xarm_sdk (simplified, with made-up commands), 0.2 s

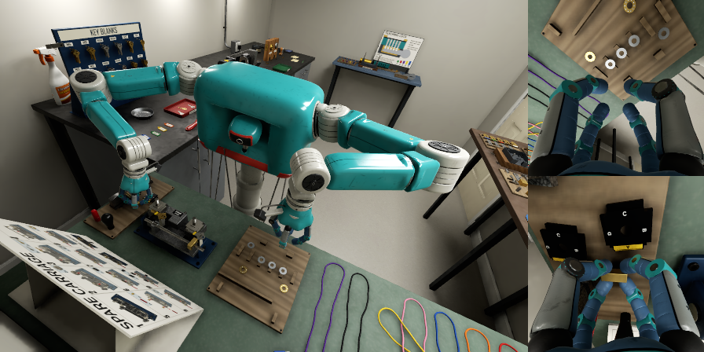R 415 -229 24, 11 -11 -99, 76 65 1, 16, tips 0 -15 122, 15 0 122, 0 14 122, -14 0 122. L 397 282 172, 0 0 -100, -1 -100 0, 28, tips 0 21 123, 21 0 123, 0 -20 123, -21 0 123. Base. Camera 777 318 661, -73 -24 -64, -41 90 14
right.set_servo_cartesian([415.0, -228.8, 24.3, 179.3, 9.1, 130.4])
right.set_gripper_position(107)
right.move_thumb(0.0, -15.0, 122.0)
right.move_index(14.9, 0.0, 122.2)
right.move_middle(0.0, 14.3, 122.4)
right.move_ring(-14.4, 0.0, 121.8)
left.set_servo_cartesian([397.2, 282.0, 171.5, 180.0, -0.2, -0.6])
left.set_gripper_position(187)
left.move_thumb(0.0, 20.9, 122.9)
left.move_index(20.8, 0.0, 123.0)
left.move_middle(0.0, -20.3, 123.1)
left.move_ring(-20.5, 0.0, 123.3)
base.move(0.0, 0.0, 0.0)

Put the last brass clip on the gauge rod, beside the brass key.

right.set_servo_cartesian([414.9, -229.1, 49.9, 179.3, 9.1, 130.4])
right.set_gripper_position(6)
right.move_thumb(0.0, -7.1, 118.1)
right.move_index(3.4, 0.0, 116.3)
right.move_middle(0.0, 2.0, 116.2)
right.move_ring(-4.3, 0.0, 116.6)
left.move_thumb(0.0, 21.0, 123.0)
left.move_index(20.4, 0.0, 122.4)
left.move_middle(0.0, -19.9, 122.6)
left.move_ring(-20.4, 0.0, 123.5)
base.move(-0.1, 0.0, 0.0)
